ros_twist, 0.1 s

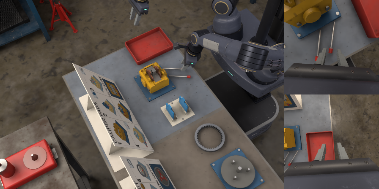R 496 -340 169, 34 0 -94, 0 -100 0, 34. L 380 -63 35, 25 -17 -95, -55 -84 0, 31. Base. Camera 915 702 1367, -18 -47 -86, -88 47 -7

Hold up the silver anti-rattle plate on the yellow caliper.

right_twist: {linear: {x: 0.000, y: 0.000, z: 0.000}, angular: {x: 0.00, y: 0.00, z: 0.00}}
right_gripper: {position: 0.034}
left_twist: {linear: {x: 0.034, y: -0.005, z: 0.120}, angular: {x: -0.05, y: -0.10, z: 0.61}}
left_gripper: {position: 0.031}
cmd_vel: {linear: {x: 0.000, y: 0.000}, angular: {z: 0.00}}
